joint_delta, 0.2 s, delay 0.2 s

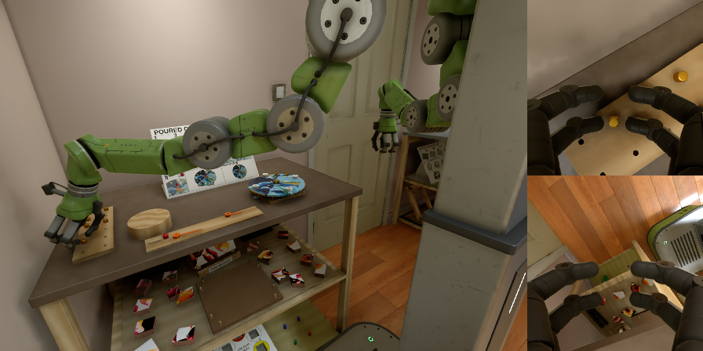R joints 37 -38 96 50 127 139 -60, 369 -414 926, 0 0 -100, -86 51 0, 30, tips 18 -23 131, 18 23 131, -18 23 131, -18 -23 131. L joints 50 26 41 26 19 -79 119, 496 708 867, 24 36 -90, 83 -56 0, 23, tips 19 20 131, 18 -20 131, -18 -19 131, -18 19 131. Torso joints 717. Base. Camera -230 537 1211, 81 -47 -34, -51 -86 -5

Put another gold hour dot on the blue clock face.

Rt500500500i500500500m500500500r500500500 L500501490499495513496489t500495500i500506500m500506500r500494500 B500500500
